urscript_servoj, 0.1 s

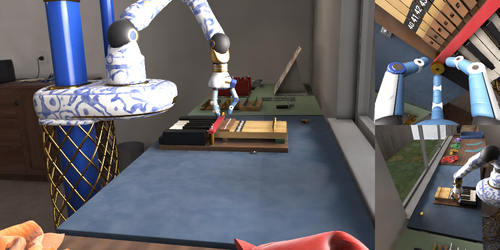R joints -64 50 -53 130 73 41 128, 385 114 851, 0 1 -100, -99 -13 0, 38, tips 0 -27 147, 23 13 146, -23 13 147. Torso joints 585. Base. Camera 603 -1296 1137, -24 94 -23, 97 23 -5
servoj([-1.1250, 0.8808, -0.9243, 2.2650, 1.2815, 0.7107, 2.2373])
rq_move(187)
set_thumb([0.000, -0.027, 0.147])
set_index([0.023, 0.013, 0.146])
set_middle([-0.023, 0.013, 0.147])
set_torso([0.585])
set_base([0.000, 0.000, 0.0000])

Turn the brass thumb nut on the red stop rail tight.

servoj([-1.0861, 0.8336, -0.8722, 2.2680, 1.2331, 0.6550, 1.8757])
rq_move(183)
set_thumb([0.000, -0.028, 0.147])
set_index([0.025, 0.014, 0.146])
set_middle([-0.025, 0.014, 0.147])
